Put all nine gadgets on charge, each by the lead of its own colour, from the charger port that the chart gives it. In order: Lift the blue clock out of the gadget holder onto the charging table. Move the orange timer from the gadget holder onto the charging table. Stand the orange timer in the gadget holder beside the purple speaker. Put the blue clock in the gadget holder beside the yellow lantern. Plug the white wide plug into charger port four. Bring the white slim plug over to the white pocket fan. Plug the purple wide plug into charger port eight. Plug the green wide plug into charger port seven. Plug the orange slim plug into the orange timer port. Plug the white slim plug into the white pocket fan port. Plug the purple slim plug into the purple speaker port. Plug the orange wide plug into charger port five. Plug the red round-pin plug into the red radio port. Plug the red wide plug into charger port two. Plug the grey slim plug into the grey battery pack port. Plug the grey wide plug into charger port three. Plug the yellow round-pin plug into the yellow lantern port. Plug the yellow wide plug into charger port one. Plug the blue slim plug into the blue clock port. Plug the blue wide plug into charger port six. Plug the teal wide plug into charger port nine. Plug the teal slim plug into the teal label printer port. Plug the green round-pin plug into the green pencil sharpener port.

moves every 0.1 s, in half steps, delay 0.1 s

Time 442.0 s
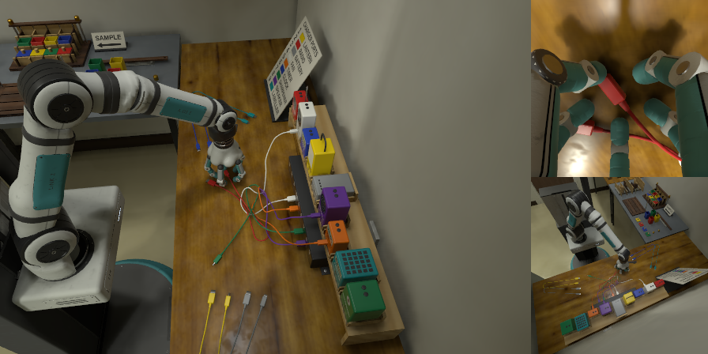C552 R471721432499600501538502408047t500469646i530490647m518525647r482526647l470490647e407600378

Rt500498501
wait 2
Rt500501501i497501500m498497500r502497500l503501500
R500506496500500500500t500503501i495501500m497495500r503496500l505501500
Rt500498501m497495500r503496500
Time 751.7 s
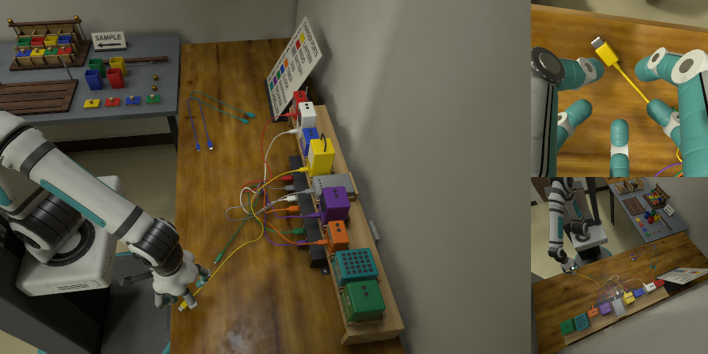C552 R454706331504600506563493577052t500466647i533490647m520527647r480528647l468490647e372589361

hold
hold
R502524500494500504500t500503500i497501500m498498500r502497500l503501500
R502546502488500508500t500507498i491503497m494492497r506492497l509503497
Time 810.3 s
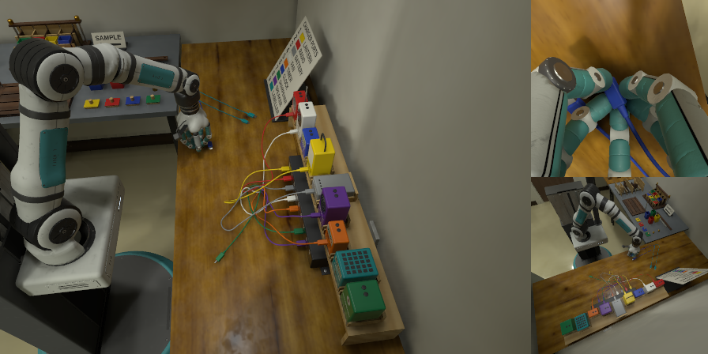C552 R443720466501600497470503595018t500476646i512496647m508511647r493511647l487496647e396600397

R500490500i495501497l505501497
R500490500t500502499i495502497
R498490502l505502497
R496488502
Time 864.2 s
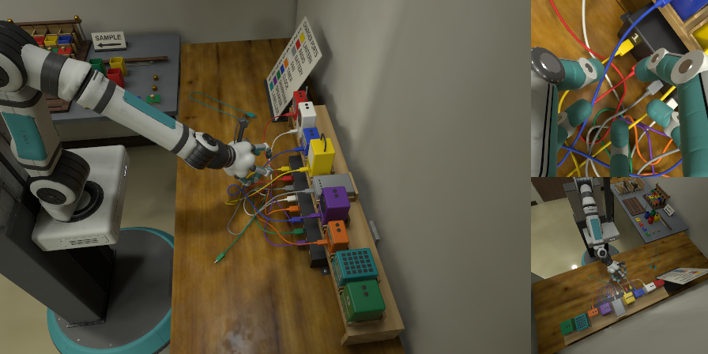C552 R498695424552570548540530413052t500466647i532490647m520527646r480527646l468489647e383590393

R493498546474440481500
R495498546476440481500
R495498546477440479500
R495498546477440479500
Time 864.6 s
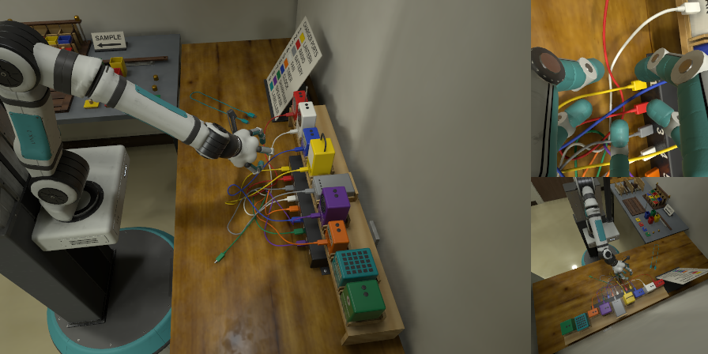C552 R496695437538574555581502442052t500466647i532490647m520527646r480527646l468489647e387591394

R495496546479440479500
R495496546479438477500
R495496544481438478500
R495498546481438480500
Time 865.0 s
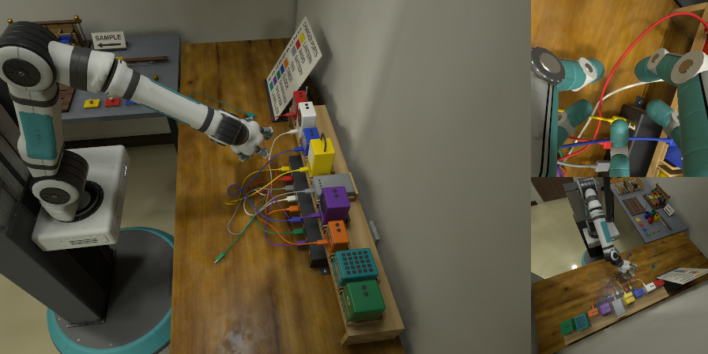C552 R495695447524578557597481486052t500466647i532490647m520527646r480527646l468489647e393593396

R495498544483438478500
R495498544483438478500
R495496546483438478500
R495496546485438478500
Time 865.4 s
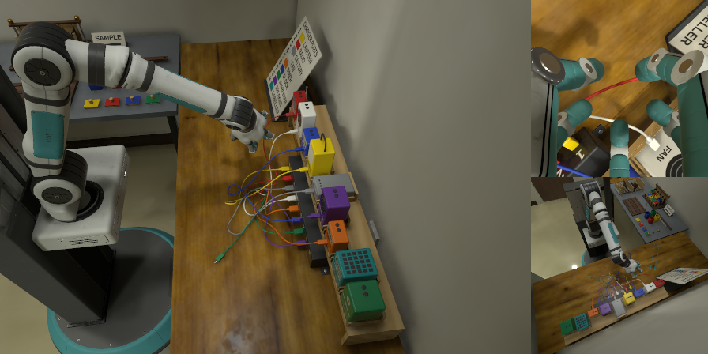C552 R493695456512583555590467529052t500466647i532490647m520527646r480527646l468489647e399595400

R493496546485438480500
R493496546485438480500
R493498548487438480500
R495498548487438480500
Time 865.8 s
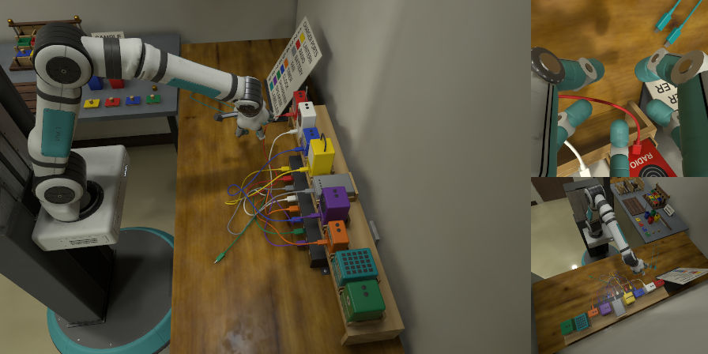C552 R492695466501588548560461570052t500466647i532490647m520527646r480527646l468489647e404597405

R495496548487436480500
R493496550489436480500
R493498552488436482500
R493498554486436482500
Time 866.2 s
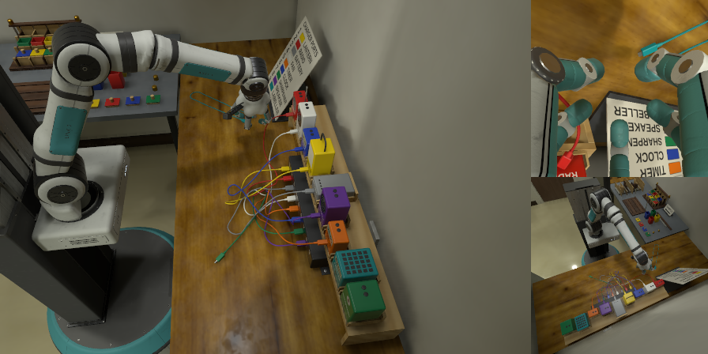C552 R491695477493593537513464592052t500466647i532490647m520527646r480527646l468489647e409601412

R493498556486436482500
R491498558488436482500
R490500560488436482500
R490502564488436484500
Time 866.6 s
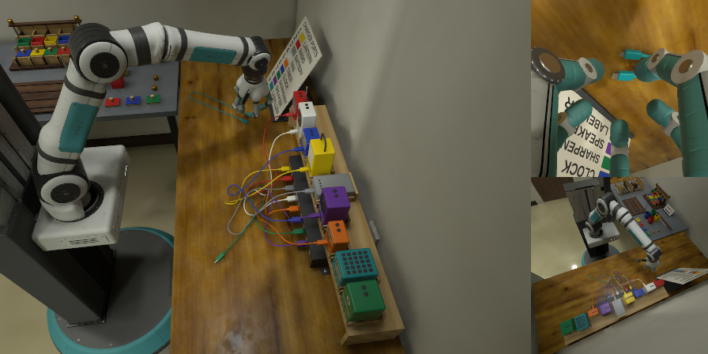C552 R489695492492597522457477587052t500466647i532490647m520527646r480527646l468489647e412606421

R488506568486436486500
R488518570484436486500
R488532568486438488500
R489542552488454494500
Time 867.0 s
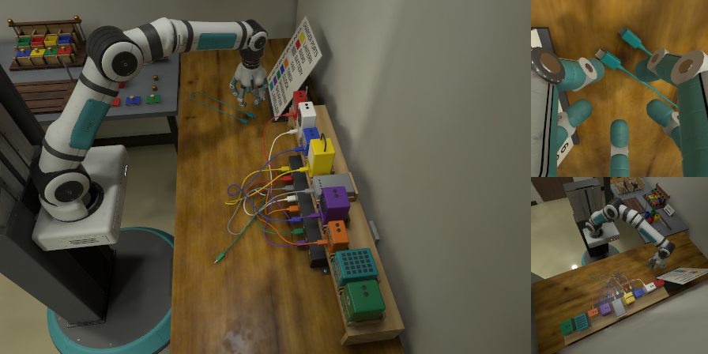C552 R487700505494599509423489563052t500466647i532490647m520527646r480527646l468489647e416615434

R491542530492472498500
R496524512496488498500
hold
hold
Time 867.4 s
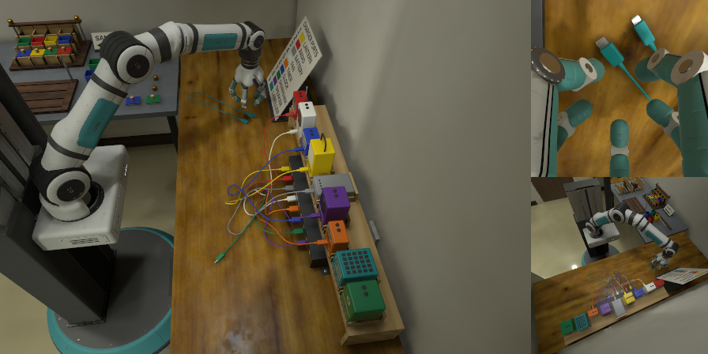C552 R486706509494600503415493552052t500466647i532490647m520527646r480527646l468489647e417619439

hold
R496522498494498496500t500502500i498501500m499499500r501499500l502501500
R494544496488496492500t500503499i496501499m498497499r502497499l504501499
R494548496t500511496i484505494m490487494r509487494l516505494
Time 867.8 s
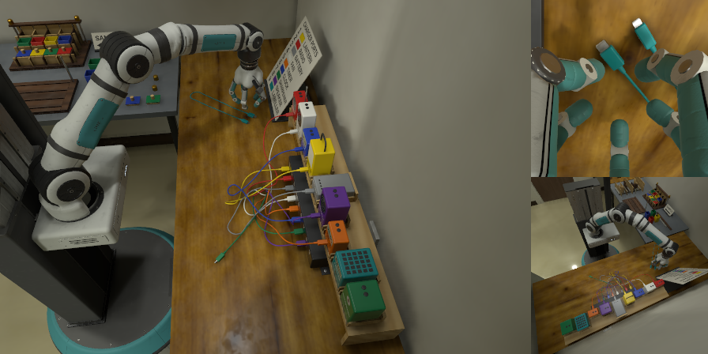C552 R485712509498600498414499551047t500469646i530491646m519525646r481526646l470490646e417621440

R498538496498500496500t500501500i499500500m499499500r501499500l501501500
R498528496t500505499i493502498m496495498r504495498l507502498
R498520498t500496502i507498503m504505503r496505503l493498503
R498514498m503504502
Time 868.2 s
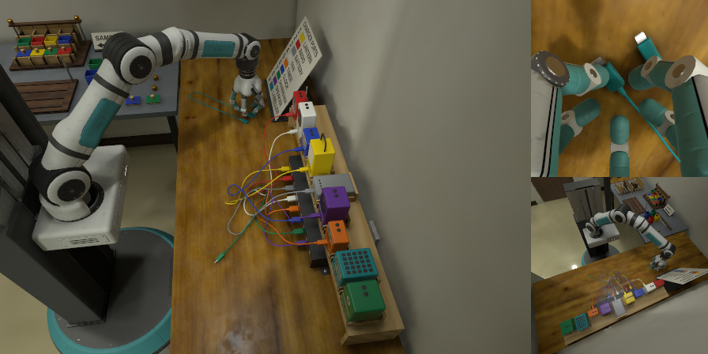C552 R486718509499600498414500551037t500473645i524492645m515521644r485521644l476492645e418622441

R498510498r497504502
R498508498
R498508498
R498508498
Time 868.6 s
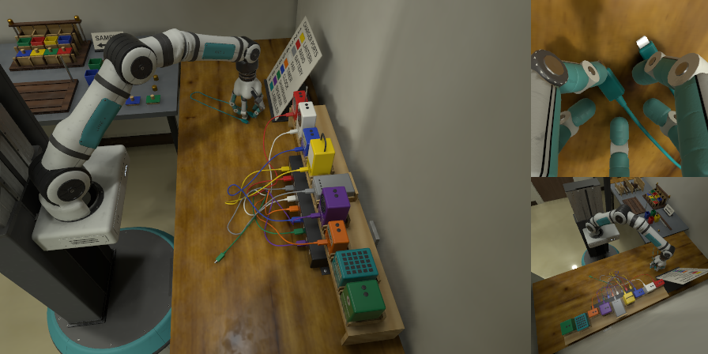C552 R486720509499600498414500551045t500470646i529491646m518525646r482525646l471490647e418623442

R498510500
Rt500499501i501499500
R496510498
hold
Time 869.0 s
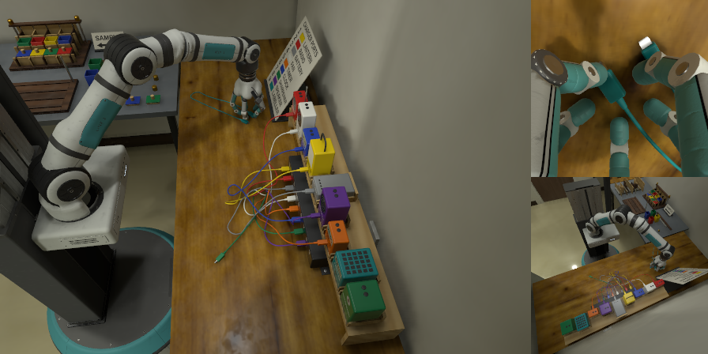C552 R486720509500600498414501552045t500470646i530490646m518525646r482525646l471490647e418623442

Rt500498502
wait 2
Rt500499501i499500500m499499500l501500500
R496510500500500502500t500503501i496501500m497496500r502497500l504502500
Rt500504500l505502500
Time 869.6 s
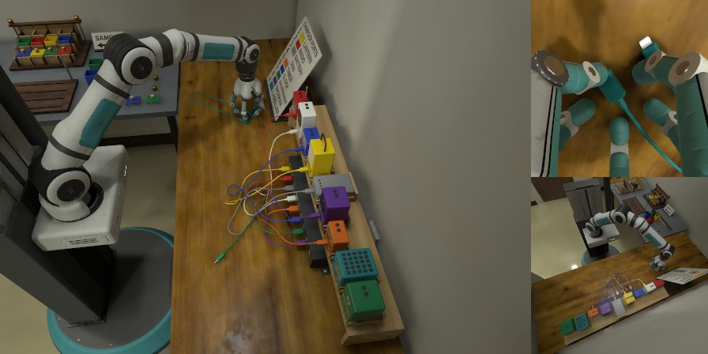C552 R486720509500600497414502552043t500471646i529490646m517524647r482524646l471491647e418623442

Ri496502500m497496500r503497500l505502500
Rt500505500i496502500m497496500r503497500l505501500
Ri496502500m497496500r503497500l505501500
R492510500502498502500i495501500m497496500r502496500l505501500
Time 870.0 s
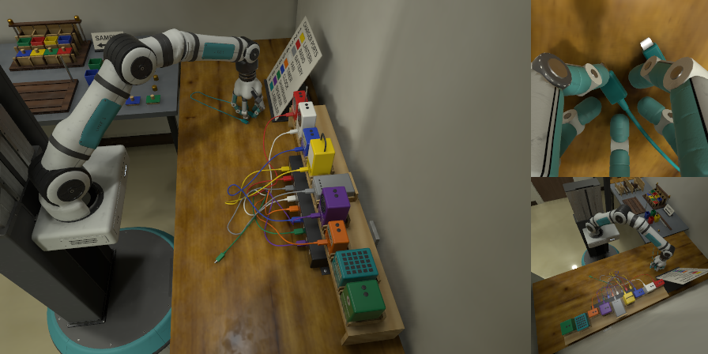C552 R486720508501600497414502552035t500473647i524493647m514519647r485521646l477493647e418623442

R492512500502498500500t500505500i495501500m497496500r502496500l505502500
Rt500506500i495501500m497496500r502496500l505502500
R492512500502500502500t500508499i495502500m497496500r503496500l505502500
R492514500502500502500t500511499i495502500m497496500r503496500l505502500
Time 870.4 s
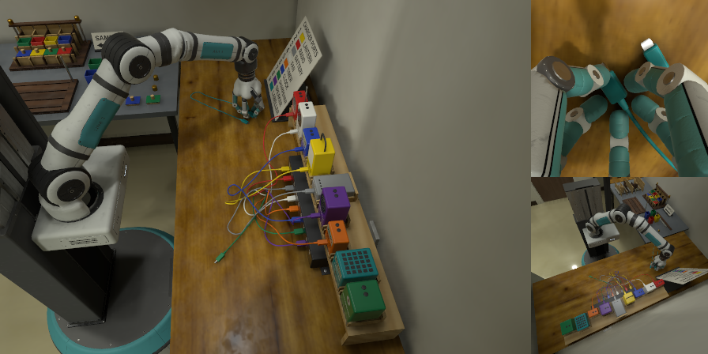C552 R486720508503600498414504551025t500475648i518494647m510514647r488516647l484495647e417622442

R492514500502500502500t500513499i495502500m497496500r503496500l505501500
Rt500507499i495502500r503496500
Rt500509498m499499499l501500499
Rt500507497i496501498m497496498r502498499l505501498
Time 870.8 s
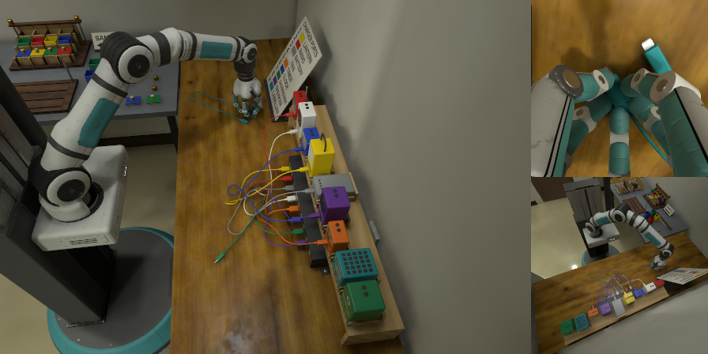C552 R486720508504600498414505552019t500478649i515496648m509513648r490513647l485496648e417621441

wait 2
R492514500t500504498i500499499m500499499r500501499l501500499
R492512500t500499498i506497500m504505499r496506500l494498499
Rt500495498i510496500m507509499r494509500l489496499
R492510500i510497500m507509500l489496500
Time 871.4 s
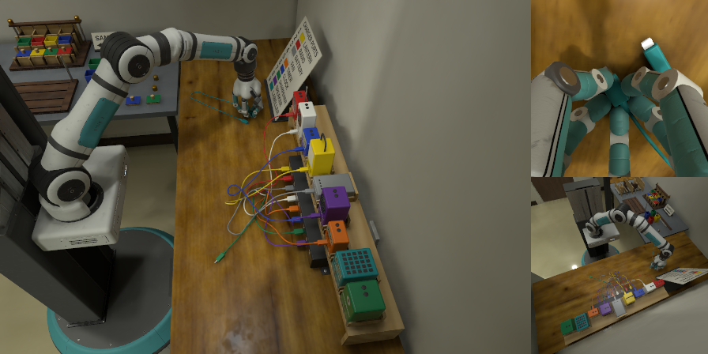C552 R486720509504600498414504551027t500476647i519494647m511516646r488517646l482494647e417621442

Rt500496499l493497500
Rt500499500i502500500m501502500r499501500l498499500
R496504498t500497501i502499500m501502500r499502500l498499500
R496498498t500496501i503499500m501502500r498503500l497499500
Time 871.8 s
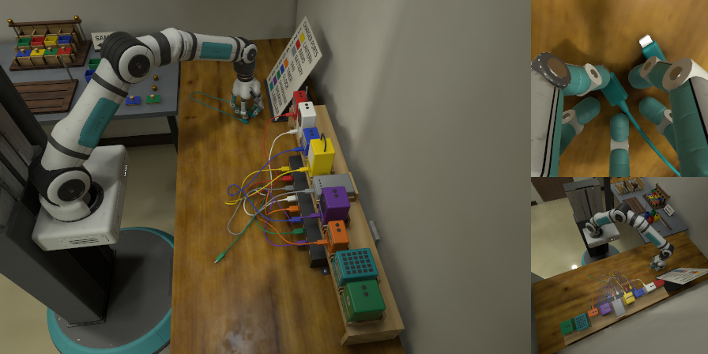C552 R486720509503600498414503551037t500473646i525492647m516521647r485521647l475492647e417621442

R498480498t500493501i506498500m503505500r497505500l495498500
R498462498t500495501i502499500m501502500r499502500l498499500
R498448496t500496500i504499500m503504500r497503500l496499500
R498446498i504499500r498503500l496499500
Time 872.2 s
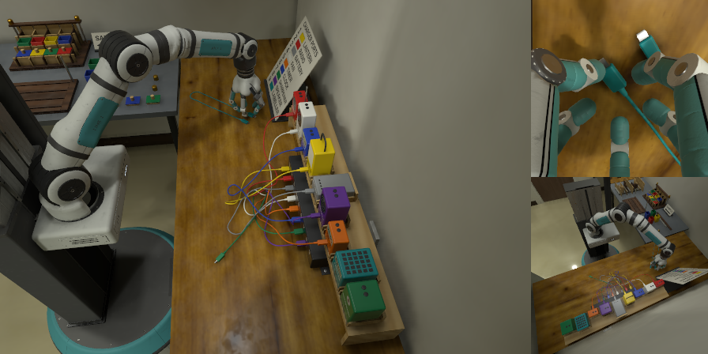C552 R485714509502600498414503551047t500467647i529490647m518525647r482525647l471490647e416619440

R498464498t500499500r498503500
hold
hold
R500498498
R500500498t500502500i498501500m499498500r501498500l502501500
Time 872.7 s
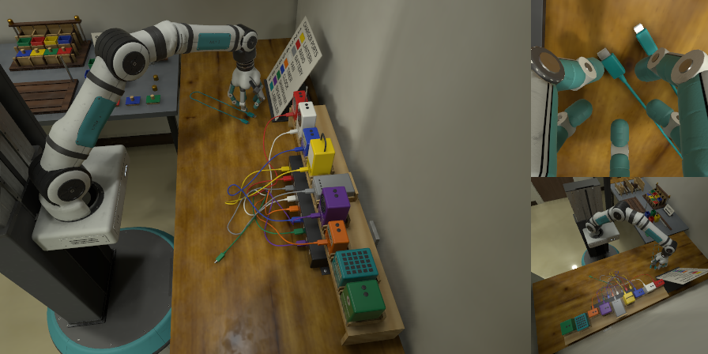C552 R485709509502600498414503551052t500466647i533490647m520527647r480528647l468489647e415618439

R500512498500502504500t500505500i495502500m497496500r503496500l505502500
R500526500500504506500t500505500r503496500
R502530500500502504500t500508497i489503496m493491496r507491496l511503496
R500526498500500502500t500501500i498500500m499499500r501499500l501500500
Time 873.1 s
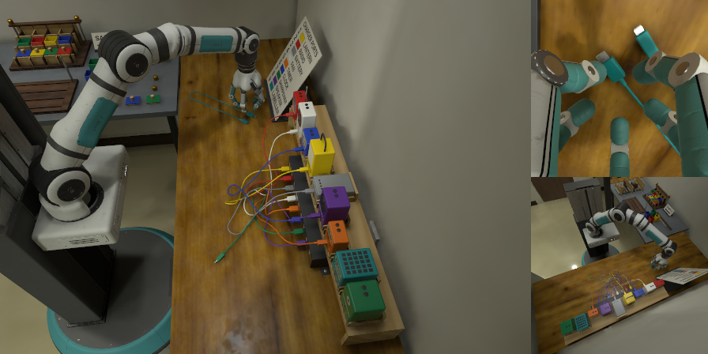C552 R486714509499600498415500553040t500472646i527492646m516522646r484523646l473492646e417621441

R498522498t500500501l499500501
R498520498l497499502
R498514498r499501501
R498510498
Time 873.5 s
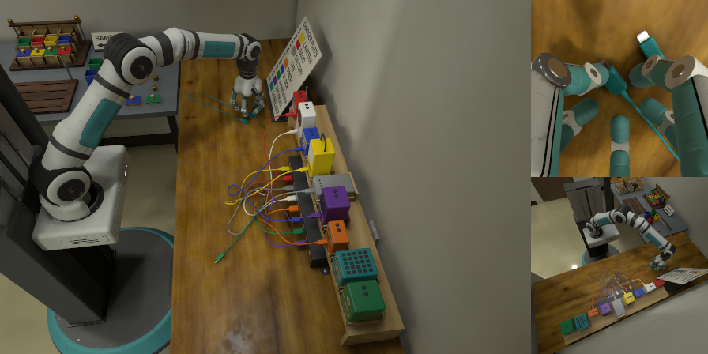C552 R486719509498600498415500553041t500472647i527491647m516523647r484523647l473491647e418623442

R498508498
R498508498
R498506498
R498506498t500500499
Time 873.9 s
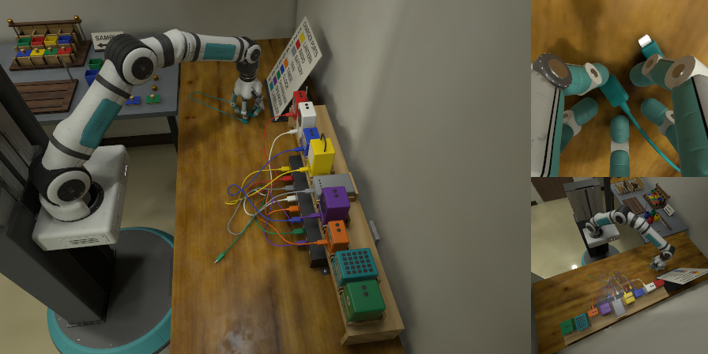C552 R486721509499600498415500553041t500472647i527491647m516523647r483523647l473491647e419623442

hold
hold
hold
R498494498
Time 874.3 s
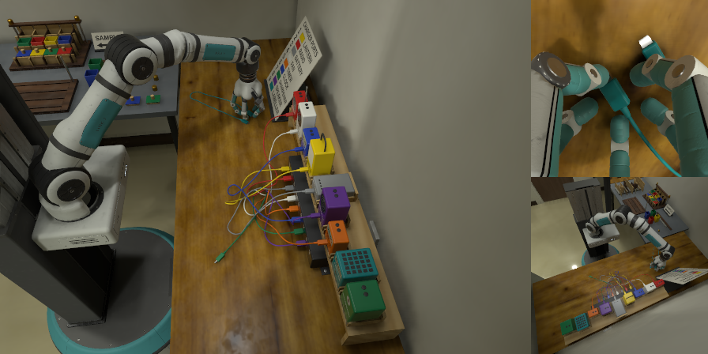C552 R486721509499600498415500553040t500472646i527491647m516523647r484523647l473491647e419623442

R498486498t500499501
R500480498
R500478498
R498484498
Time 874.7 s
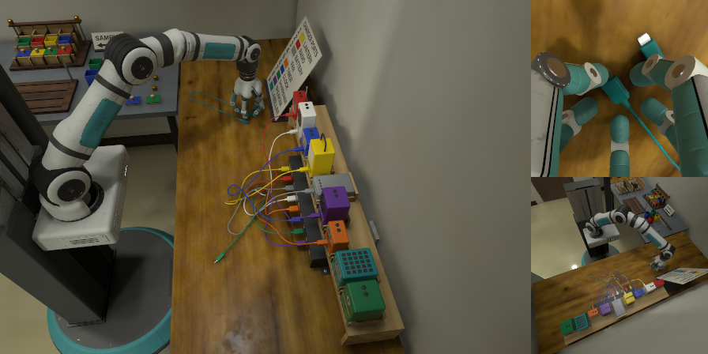C552 R486718509499600498415500553041t500471647i527491647m516523647r483523647l473491647e418622442

hold
hold
hold
R496502502500506500500
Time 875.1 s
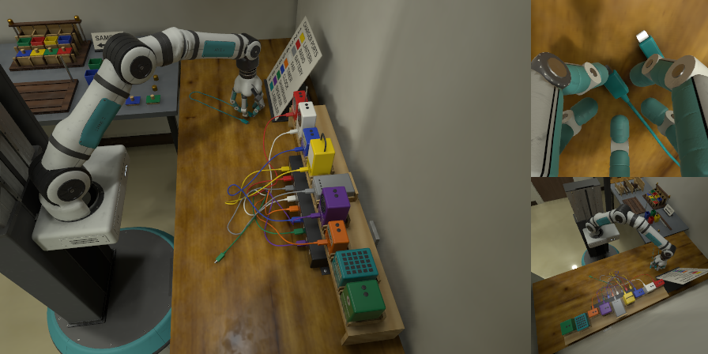C552 R486717509499600498415500553041t500471647i527491647m516523647r483523647l473491647e418622441

R492506506500512500500
R494510504
R496510500
R498508498
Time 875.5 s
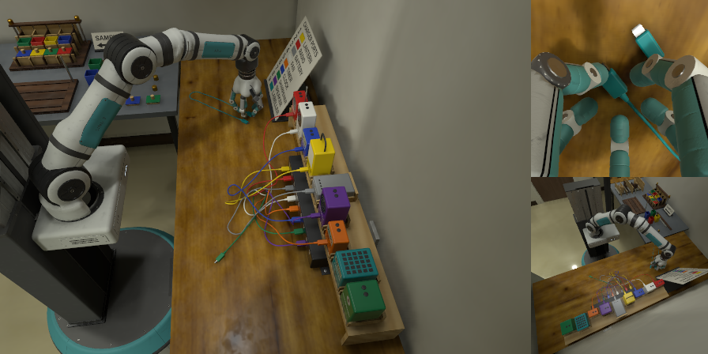C552 R485719510498600498418500557041t500471647i527491647m516523647r483523647l473491647e418623442

R498506498
R498506498t500501500
R498508498
hold
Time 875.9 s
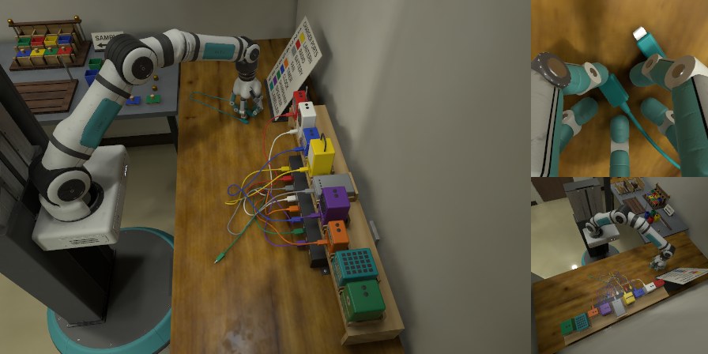C552 R485721510499600498418500557041t500471647i527491647m516523647r483523647l473491647e418623442

hold
hold
R496504500500500500500i496501500m498497500r502497500l504501500
Ri495502500m497496500r503495500l505502500
R496504500500500500500i495502500m497496500r503495500l505502500
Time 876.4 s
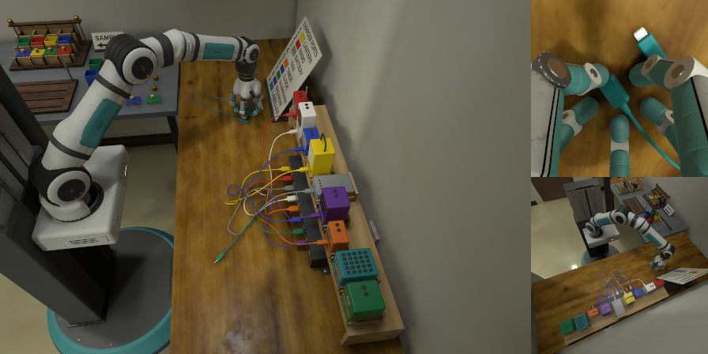C552 R485721510499600498418501557038t500471647i524492647m515521647r485521647l476492647e418623443

Ri495502500m497495500r503495500l506502500
Ri495502500m497495500r504495500l506502500
R498504498i495502500m497495500r504495500l506502500
R498504498500500500500i494502500m497495500r504495500l506502500
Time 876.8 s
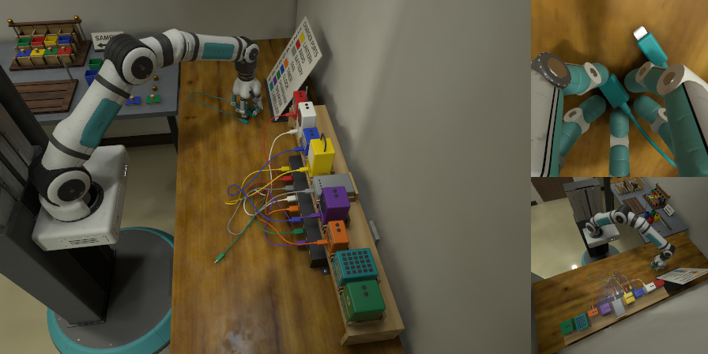C552 R485721510500600497418501557029t500471647i519494647m512516647r489515647l482494647e418623443

R496506498502500498500i494502500m496495500r504495500l506502500
Ri494502499m496495499r504495499l506502499
R496504498502500498500t500502499i497501498m498498498r501498498l503501498
Rt500503499i496501498m498498498r502497498l504501498
